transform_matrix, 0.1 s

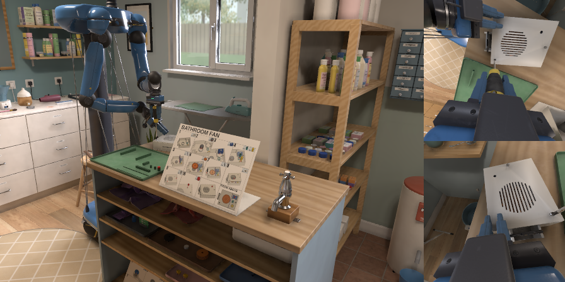R 405 -92 74, 75 -4 -66, -5 -100 0, 14. L 400 -216 206, 0 0 -100, 99 -16 0, 33. Base. Camera 1185 -1917 639, -24 92 -30, 97 26 2
right matrix: 0.655 -0.051 0.754 0.405 -0.036 -0.999 -0.037 -0.092 0.754 -0.003 -0.656 0.074; gripper: 0.014
left matrix: 0.163 0.987 0.001 0.400 0.987 -0.163 0.001 -0.216 0.001 0.001 -1.000 0.206; gripper: 0.033
base: 0.000 0.000 0.000

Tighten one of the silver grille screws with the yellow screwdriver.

right matrix: 0.662 -0.053 0.747 0.405 -0.035 -0.999 -0.039 -0.093 0.748 -0.001 -0.663 0.070
left matrix: -0.269 0.963 0.001 0.400 0.963 0.269 0.002 -0.217 0.001 0.001 -1.000 0.206; gripper: 0.000
